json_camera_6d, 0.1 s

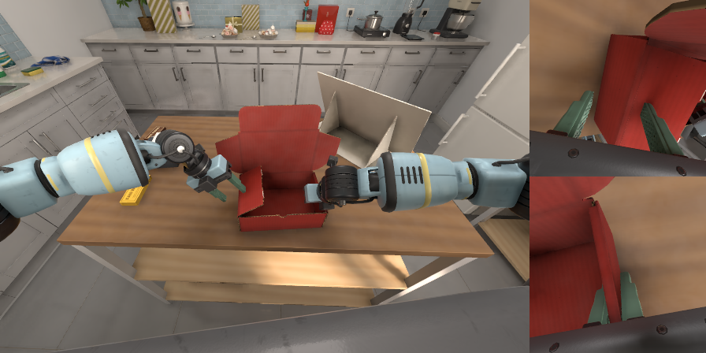R 165 72 633, -3 26 97, 100 -4 4, 9. L -96 48 575, 52 56 64, 85 -40 -34, 61. Base. Head -7 46. Camera 533, 0 -69 -72
{"right": {"position": [0.165, 0.072, 0.633], "rotation": [-0.046, -0.965, 0.259, 0.999, -0.037, 0.038], "gripper": 0.009}, "left": {"position": [-0.096, 0.048, 0.575], "rotation": [-0.070, -0.722, 0.688, 0.852, -0.402, -0.336], "gripper": 0.061}, "base": [0.000, 0.000, 0.000], "head": [-0.115, 0.804]}

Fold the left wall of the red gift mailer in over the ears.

{"right": {"position": [0.164, 0.074, 0.636], "rotation": [-0.039, -0.969, 0.243, 0.999, -0.031, 0.035], "gripper": 0.001}, "left": {"position": [-0.087, 0.051, 0.578], "rotation": [-0.066, -0.717, 0.694, 0.829, -0.427, -0.362], "gripper": 0.054}, "base": [0.000, 0.000, 0.000], "head": [-0.115, 0.803]}
